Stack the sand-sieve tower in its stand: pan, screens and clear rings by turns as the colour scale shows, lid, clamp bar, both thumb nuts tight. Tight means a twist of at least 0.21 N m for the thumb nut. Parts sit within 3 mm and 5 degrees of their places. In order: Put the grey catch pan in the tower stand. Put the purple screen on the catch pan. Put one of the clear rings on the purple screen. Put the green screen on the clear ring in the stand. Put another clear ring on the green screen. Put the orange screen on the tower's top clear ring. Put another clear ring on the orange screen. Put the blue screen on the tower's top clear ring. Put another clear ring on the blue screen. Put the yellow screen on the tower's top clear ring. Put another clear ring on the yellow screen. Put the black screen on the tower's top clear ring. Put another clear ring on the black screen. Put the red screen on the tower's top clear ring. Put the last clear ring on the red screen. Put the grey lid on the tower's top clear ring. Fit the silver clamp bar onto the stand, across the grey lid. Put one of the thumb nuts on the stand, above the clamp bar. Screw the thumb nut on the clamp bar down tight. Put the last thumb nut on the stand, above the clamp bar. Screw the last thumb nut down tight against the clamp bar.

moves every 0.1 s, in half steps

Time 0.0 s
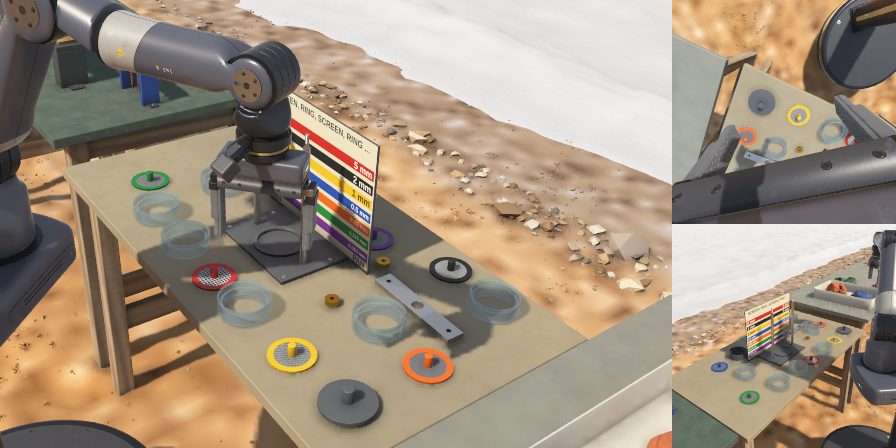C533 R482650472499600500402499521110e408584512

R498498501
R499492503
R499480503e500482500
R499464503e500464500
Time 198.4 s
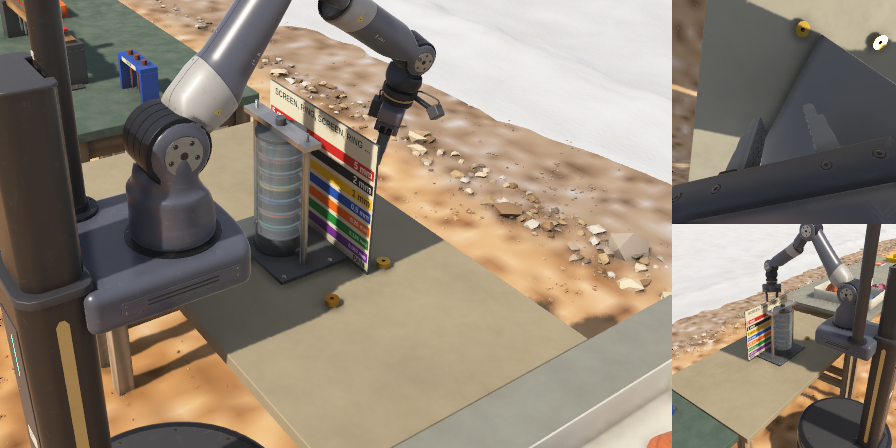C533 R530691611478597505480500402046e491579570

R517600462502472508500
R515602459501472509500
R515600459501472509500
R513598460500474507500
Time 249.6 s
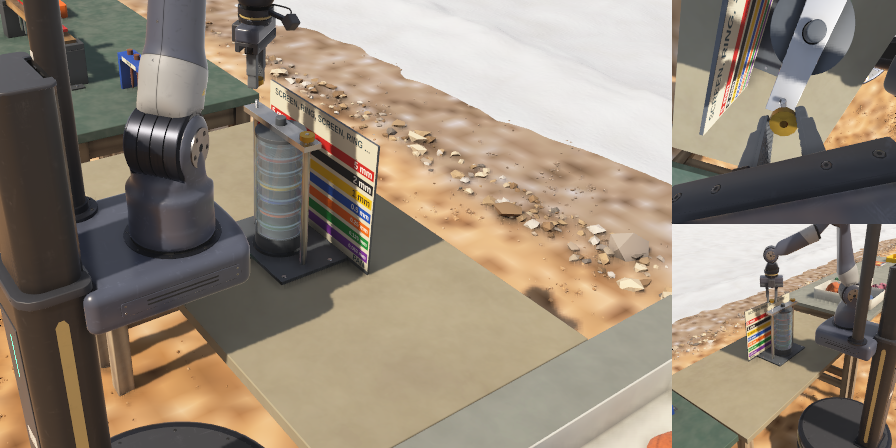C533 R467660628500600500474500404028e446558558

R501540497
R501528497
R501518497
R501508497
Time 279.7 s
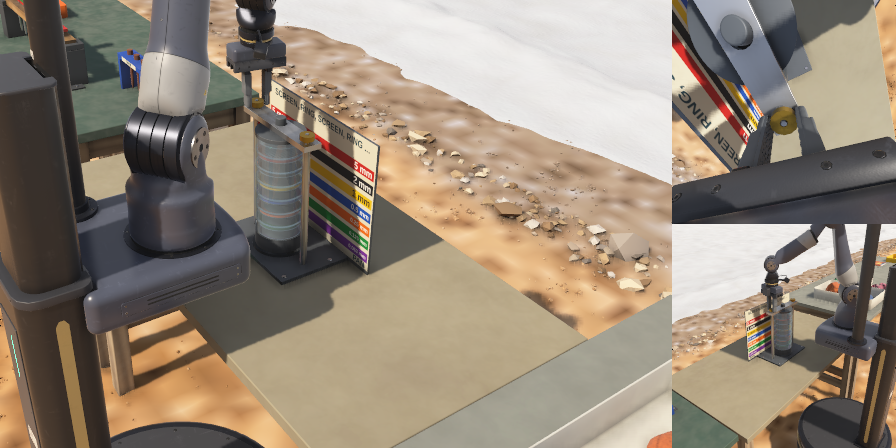C533 R467670628500600500407500464028e448559563

R500500496501612502500
R501500497501612502500
R501498497499610503500
R501498497499608503500
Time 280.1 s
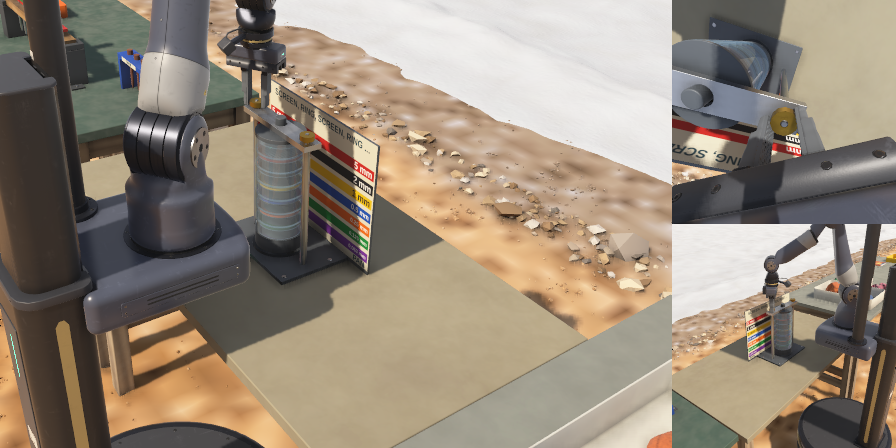C533 R467670628500600500410500545027e448559563

R501498497501610502500
R502498496500606500500
R502498496500582500500
R502498496501554502500
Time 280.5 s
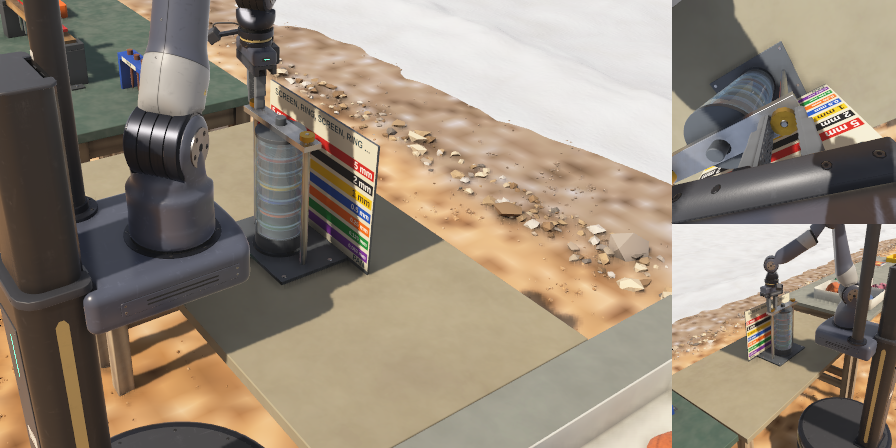C533 R467670628500600500464500593027e448559563

R502498496501542502500
R502498496500540500500
R502498496500538500500
R502498496500538500500
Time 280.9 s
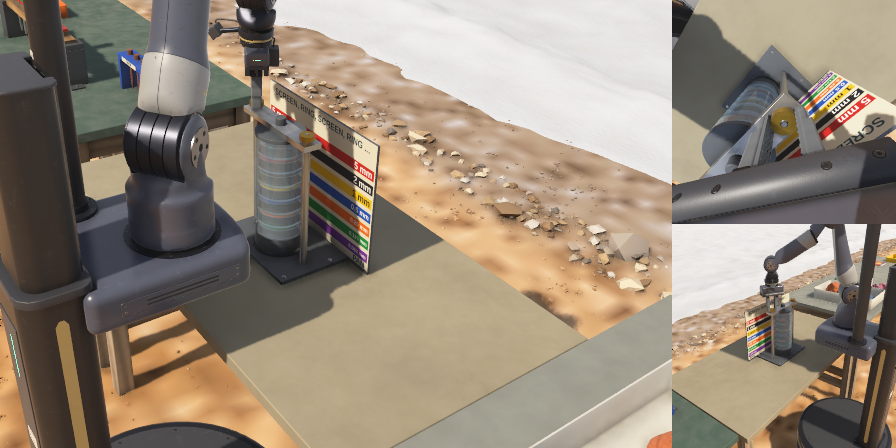C533 R467670628500600500494500600027e448559563

R502498496500538500500
R502498496500540500500
R502498496500540500500
R504498495500538500500
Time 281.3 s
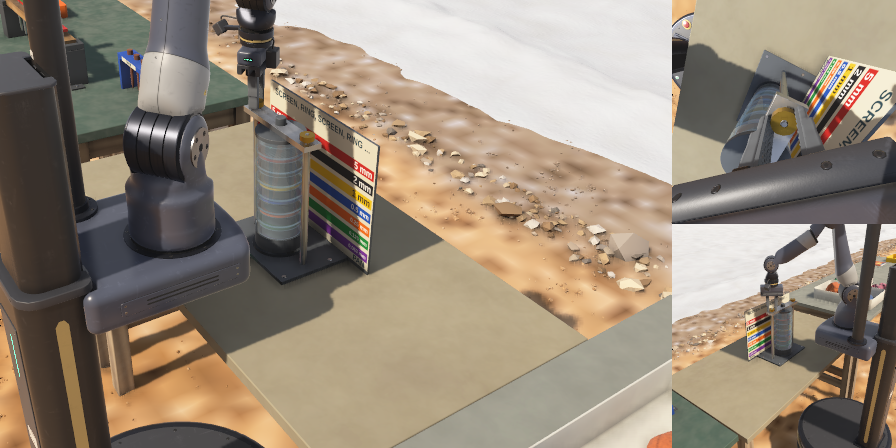C533 R467670628500600500523500597027e448559563

R504498495500538500500
R503498493500538500500
R503498493500530500500
R501498497500490500500
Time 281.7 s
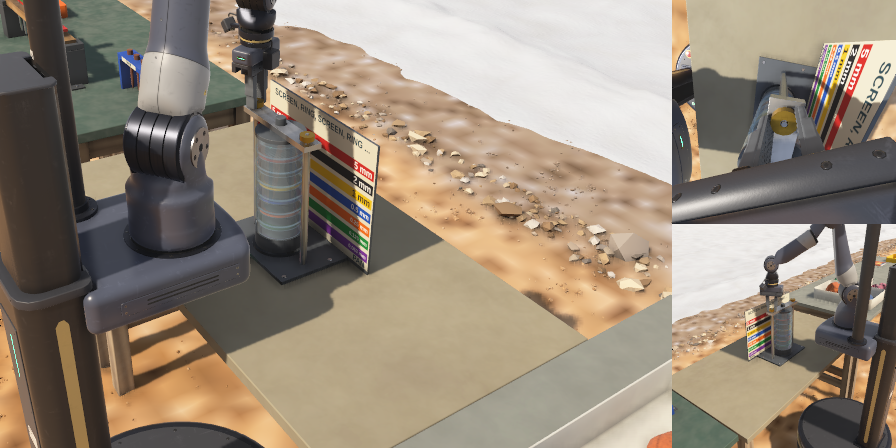C533 R467670628500600501547500588028e448559563

hold
hold
hold
hold
R501498497500510500500
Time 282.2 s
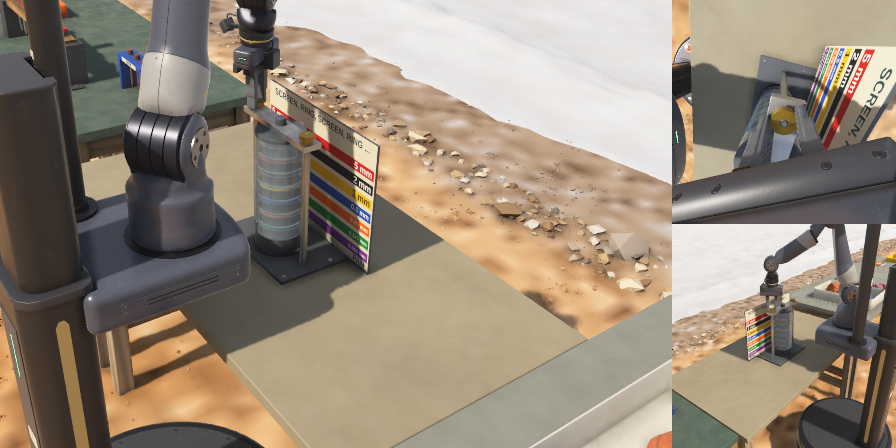C533 R467670628500600500540500592027e448559563

R501498497500522500500
R501498497500520500500
hold
hold
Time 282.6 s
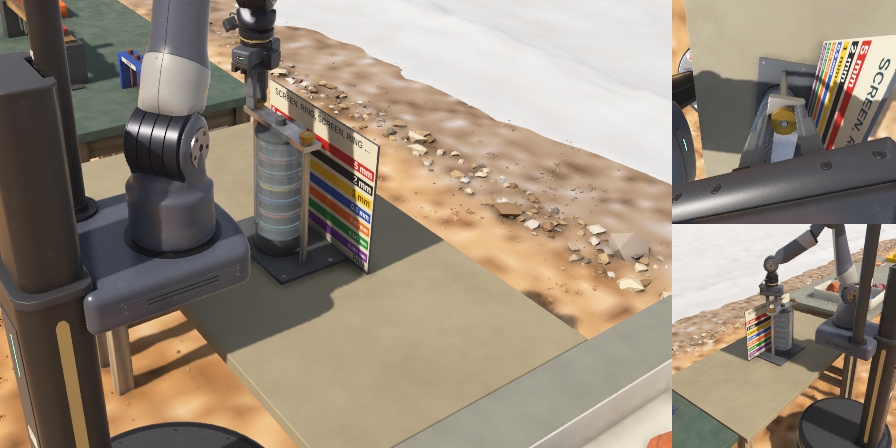C533 R467670628500600500548500588027e448559563

R501498497500502500515
hold
hold
hold
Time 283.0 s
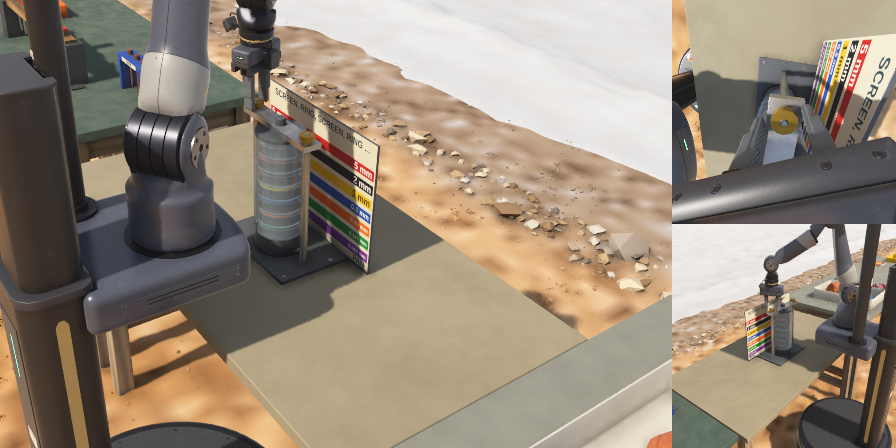C533 R467670628500600500549500587043e448559563

R499496498
R499474498
R496448498500500500528
R480436493
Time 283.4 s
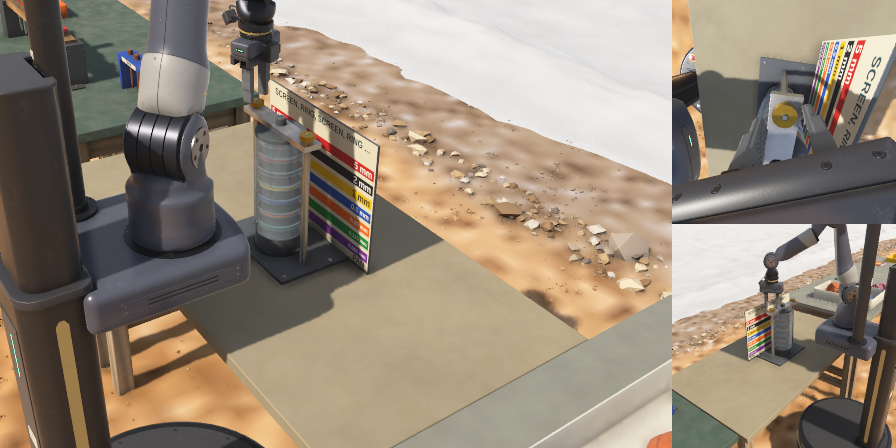C533 R466664628500600500549500587042e447558560

R460434491
R444444489
R442452488
R449464488
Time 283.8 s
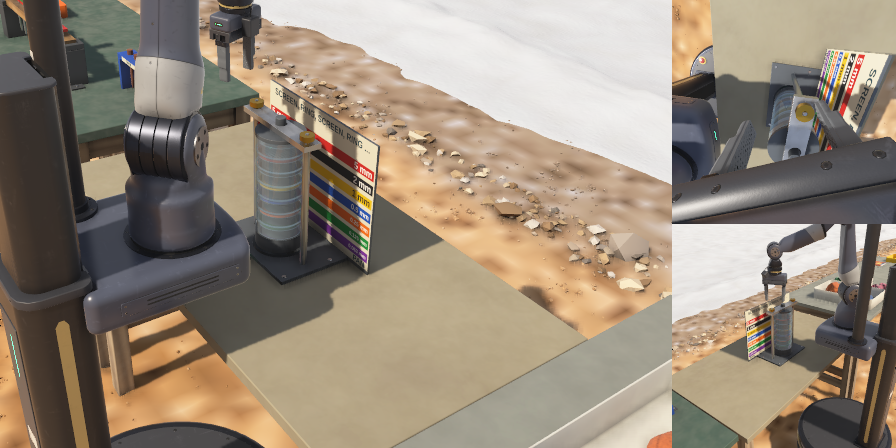C533 R456652626500600500549500587070e442556551

R460474491
R478486494
hold
hold
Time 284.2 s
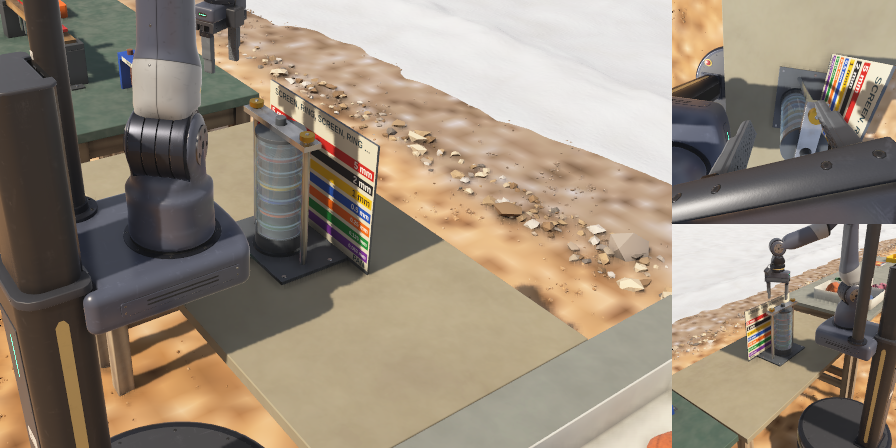C533 R450648625500600500549500587070e441555548

R502500499
hold
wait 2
R500500500
hold
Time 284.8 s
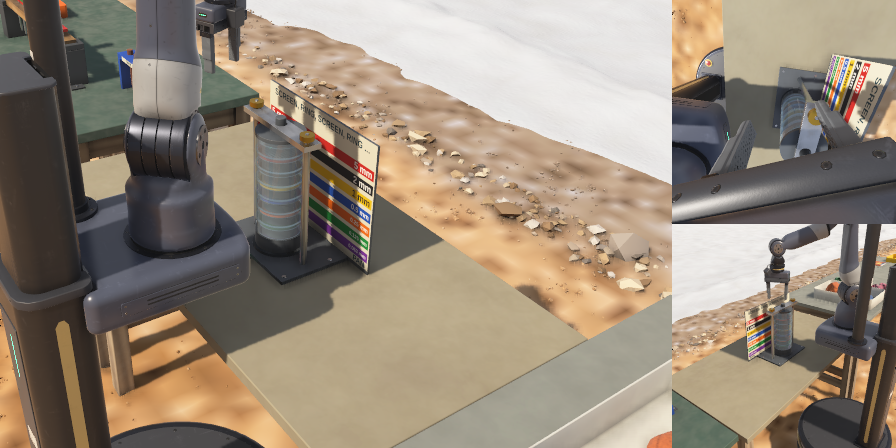C533 R450649625500600500549500587070e441555549

hold
hold
hold
hold
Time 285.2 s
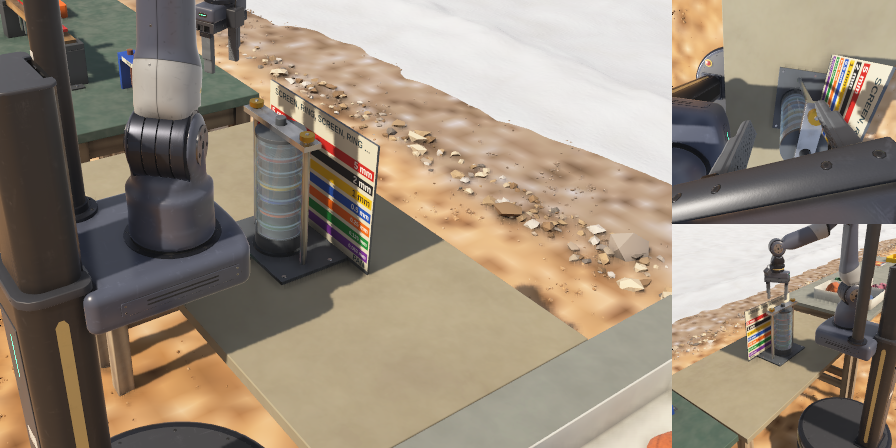C533 R450649625500600500549500587070e441555549

hold
hold
hold
hold
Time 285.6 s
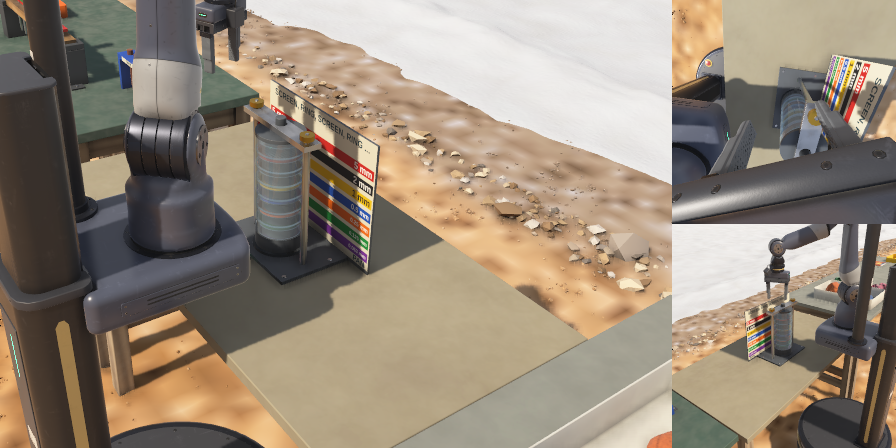C533 R450649625500600500549500587070e441555549

done
